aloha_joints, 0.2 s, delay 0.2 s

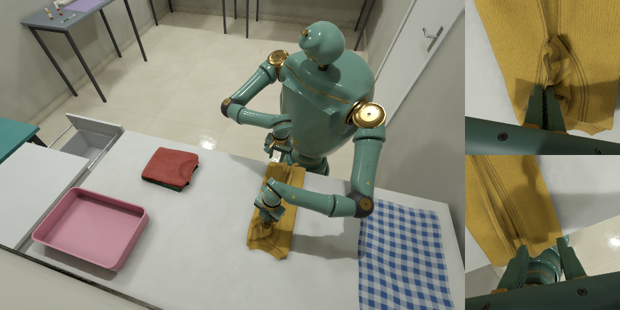R joints 80 3 -79 114 125 -135 -49, 328 44 102, 0 0 -100, 45 -89 -1, 40. L joints 68 39 -60 96 104 -121 -79, 537 223 44, 6 0 -100, -21 98 -1, 3. Torso joints 263. Base. Camera 858 490 964, -34 -52 -78, -81 58 -3
[1.188, 0.681, -1.041, 1.677, 1.820, -2.104, -1.373, 0.03, 1.396, 0.058, -1.383, 1.998, 2.180, -2.362, -0.857, 0.37, 0.263, 0.000, 0.000, 0.000]

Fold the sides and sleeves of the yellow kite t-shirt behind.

[1.120, 0.787, -0.957, 1.796, 1.796, -1.993, -1.392, 0.00, 1.397, 0.057, -1.383, 1.998, 2.180, -2.362, -0.857, 0.37, 0.263, 0.000, 0.000, 0.000]
